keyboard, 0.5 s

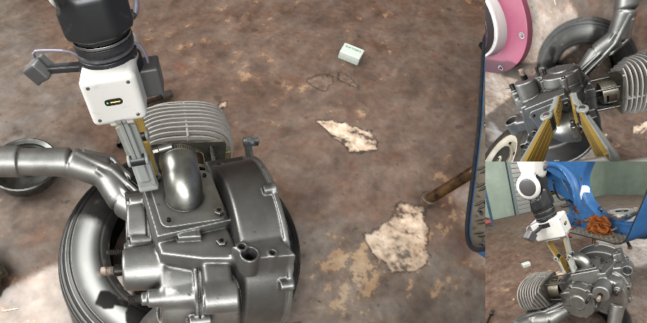R -71 550 392, 21 96 -18, -12 21 97, 19. Camera 871, 8 79 60, 99 -10 0

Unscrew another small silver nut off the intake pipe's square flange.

> d2 f1 w6 i1 e27 l6 x12
